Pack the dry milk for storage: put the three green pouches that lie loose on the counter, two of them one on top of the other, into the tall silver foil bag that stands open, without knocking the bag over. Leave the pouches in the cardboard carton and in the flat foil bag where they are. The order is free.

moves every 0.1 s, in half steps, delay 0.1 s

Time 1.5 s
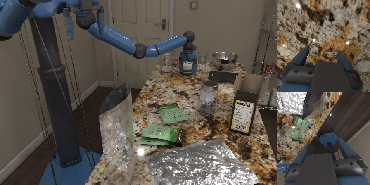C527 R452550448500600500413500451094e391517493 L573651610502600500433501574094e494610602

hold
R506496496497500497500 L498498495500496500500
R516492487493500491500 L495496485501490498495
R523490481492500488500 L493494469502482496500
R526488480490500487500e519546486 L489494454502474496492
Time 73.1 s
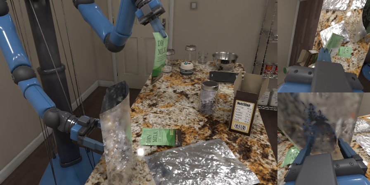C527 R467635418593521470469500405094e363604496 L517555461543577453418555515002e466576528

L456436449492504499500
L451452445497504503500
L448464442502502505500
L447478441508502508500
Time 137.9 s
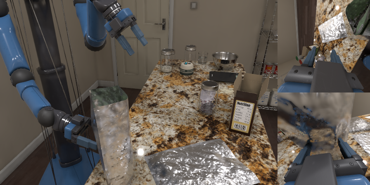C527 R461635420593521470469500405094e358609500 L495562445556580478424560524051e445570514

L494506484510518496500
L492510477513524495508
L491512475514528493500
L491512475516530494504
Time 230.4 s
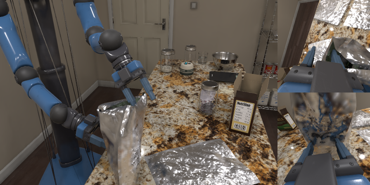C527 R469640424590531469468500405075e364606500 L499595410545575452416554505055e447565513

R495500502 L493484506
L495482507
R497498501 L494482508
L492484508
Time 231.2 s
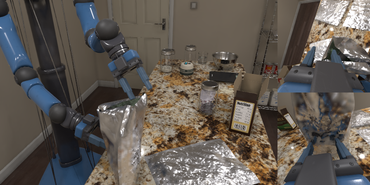C527 R468640424590531469468500405075e363607500 L496587412545575452416554505055e446568513

L492468508502500501500
L492470508503502499500
L493472506503506497500
L492482503509512495500
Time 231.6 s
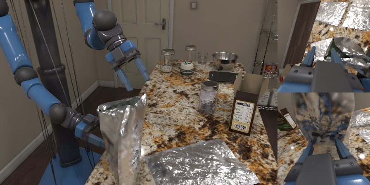C527 R468640424590531469468500405075e363607500 L495581414545575452416554507055e446567513

L491486501513518490503
L491492501515522489500
L491494501516526487506
L489498500517528485500
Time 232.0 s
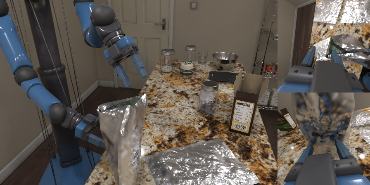C527 R468640424590531469468500405075e363607500 L493578414543577453423559524055e445565512

L489500500517528485500
L492498499519528486500
L492498499519528486504
L489498500517528485500
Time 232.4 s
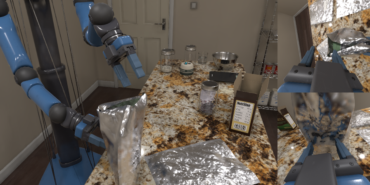C527 R468640424590531469468500405075e363607500 L491578414542579455437561548065e445563511

L489498500517528485500
L492498499519526486500
L492498499519526486504
L491498501518528488500
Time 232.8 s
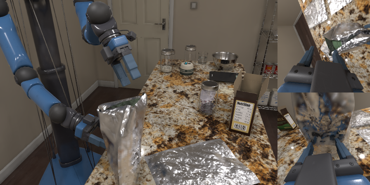C527 R468640424590531469468500405075e363607500 L489578413541580457457559568069e444561510

L491498501518528488500
L491498501517528485500
L491498501517528485505
L491498501517528485500
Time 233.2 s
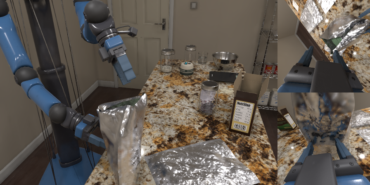C527 R468640424590531469468500405075e363607500 L487578414541582459479552583074e443559509

L492498499519528486500
L492500499519526486500
L492498499517526485504
L491498501517528485500
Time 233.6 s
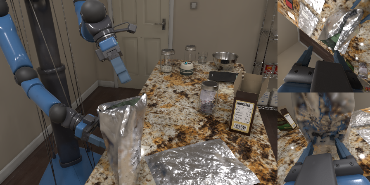C527 R468640424590531469468500405075e363607500 L485578413541583462503541591078e442556508

L491498501519528486500
L491498501516524487500
L494496500513520490500
L496498500509516493500
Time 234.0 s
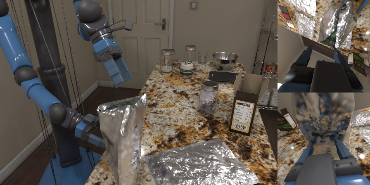C527 R468640424590531469468500405075e363607500 L483577413542583465524527593078e441555507

L496498500507510494503
hold
hold
hold
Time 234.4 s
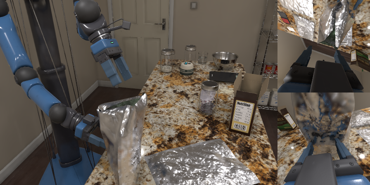C527 R468640424590531469468500405075e363607500 L483577413543583465531522592078e440554507

hold
hold
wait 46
R497500501
R495500502
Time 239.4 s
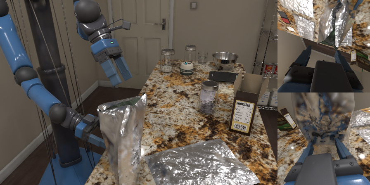C527 R468640424590531469468500405075e363607500 L483577413543583465531522592081e440554507

R492498503
R492498503
R492500503
R492500503
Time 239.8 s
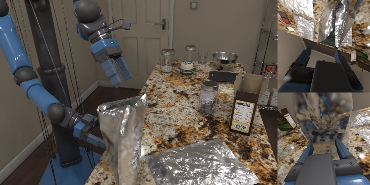C527 R467640425590531469467500405075e361608501 L483577413543583465531522592081e440554507

R492500503
R495498502
R495498502
R495500502
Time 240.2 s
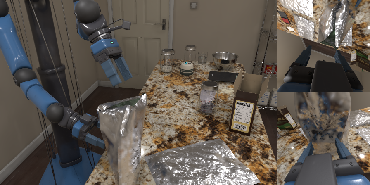C527 R466640425590531469468500405075e360609502 L483577413543583465531522592081e440554507

hold
hold
hold
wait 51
R490496504499500502500 L493492506
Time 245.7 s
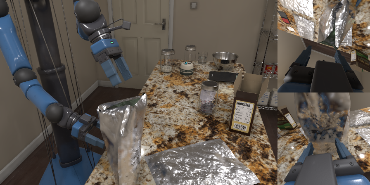C527 R465640425590531469468500405075e360609503 L483577413543583465531522592081e440554507

R475492507499500502506 L486484512502500501504
R459484511499500502500 L474474522501500503500
R442478515500500504510 L464464530501500503506
R432472517502500505500 L454464537500496504500
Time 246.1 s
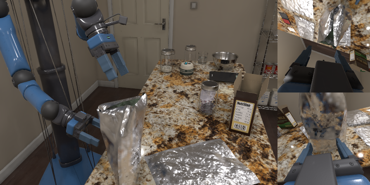C527 R458638427589533469467499405085e356613506 L479573416542584466531522593083e439556507

R430468518502500505504 L450464542500494504503
R428466518502500505500 L447470545502492505500
R428464516502500505504 L444472546498492506500
R434464514502500505500 L442474545484496506500
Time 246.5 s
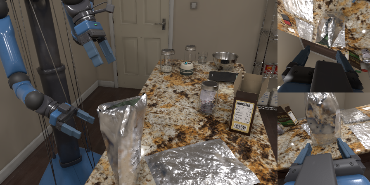C527 R442631431588537469467499406093e346618513 L468566425540585467526524594090e434562508

R443468513502498505500 L440476545471500503504
R459478511 L444478542466502503500
R475486507499500502500 L452480537470504505500
R490492504 L465484527479502504500
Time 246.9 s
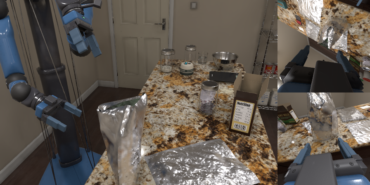C527 R431625433587540470468499405093e340621517 L455560435538578450525544586094e428576513

L479492515487500501500
L491498505
L498500499499500502500
hold
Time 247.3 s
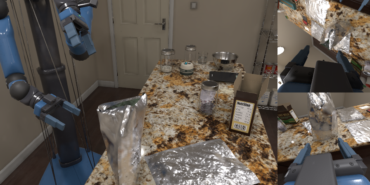C527 R430625434586540470467499405093e340621518 L451559438537574443525551582094e426582516

R500500500
L499498502
hold
hold
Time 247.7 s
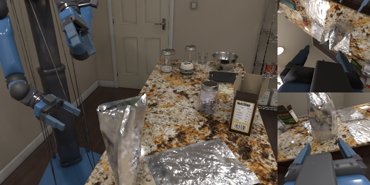C527 R430625434586540470467499405093e340621518 L451559438536574443525551582094e426581516

hold
hold
hold
hold
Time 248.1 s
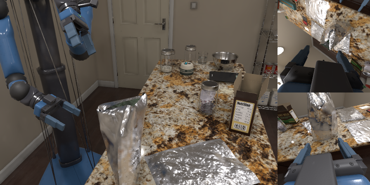C527 R430625434586540470467499405093e340621518 L451559438536574443525551582094e426581516

hold
hold
hold
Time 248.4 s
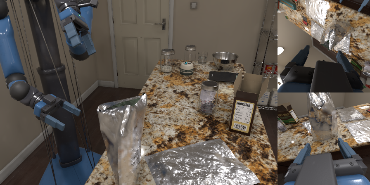C527 R430625434586540470467499405093e340621518 L451559438536574443525551582094e426581516

hold
hold
hold
hold
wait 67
done
